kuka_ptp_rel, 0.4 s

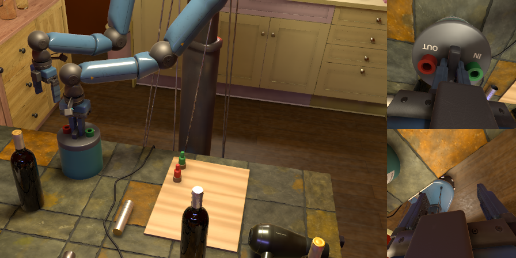R joints 16 8 100 0 -108 -16, 465 -326 186, 0 0 -100, 0 -100 0, 94. L joints -33 33 59 0 -92 -123, 542 -79 167, 0 0 -100, -42 91 0, 18. Torso joints 795. Base. Camera 1361 918 1072, -69 -43 -58, -56 82 5

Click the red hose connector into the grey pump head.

R: PTP_REL {A1 -0.02, A2 0.09, A3 -0.15, A4 -0.01, A5 0.02, A6 0.01}
L: PTP_REL {A1 0.03, A2 0.12, A3 -0.24, A4 0.01, A5 0.09, A6 -0.03}
L: GRIP(28.8)
